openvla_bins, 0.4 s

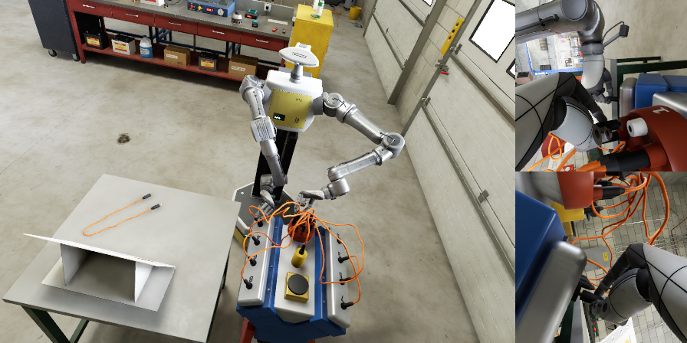R 4 233 1488, -58 77 -26, 53 12 -84, 2, tips 16 35 134, 17 60 135, 7 48 68, -11 47 60. L 199 199 1463, -53 83 -14, 83 48 -29, 2, tips 16 -38 134, 18 -63 135, 7 -49 67, -11 -46 60. Base. Camera 1200, 14 -73 -66

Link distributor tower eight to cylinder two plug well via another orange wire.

131 133 132 129 128 126 0 128 128 128 128 128 128 128 128 128 128 128 128 127 133 132 128 128 128 0 128 128 128 128 127 129 128 128 128 128 128 128 128 128 128
